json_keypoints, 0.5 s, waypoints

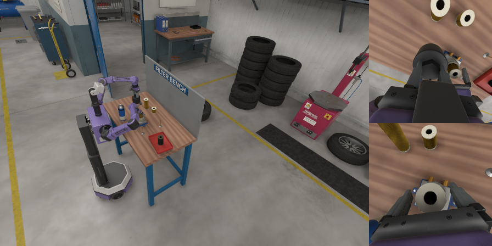R 491 31 1131, 48 31 -82, 55 -84 1, 94. L 503 194 1282, 0 0 -100, 42 -91 0, 41. Base. Camera -14 -1639 2517, 43 62 -66, 86 -50 9
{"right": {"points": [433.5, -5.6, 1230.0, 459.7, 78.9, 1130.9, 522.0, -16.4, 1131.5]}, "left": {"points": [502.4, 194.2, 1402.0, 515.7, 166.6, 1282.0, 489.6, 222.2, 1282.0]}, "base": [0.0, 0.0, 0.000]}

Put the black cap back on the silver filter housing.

{"right": {"points": [433.9, -5.0, 1247.2, 459.8, 79.3, 1147.9, 522.1, -16.0, 1148.4]}, "left": {"points": [502.7, 193.9, 1402.1, 513.8, 170.8, 1282.1, 491.9, 217.5, 1282.1]}}
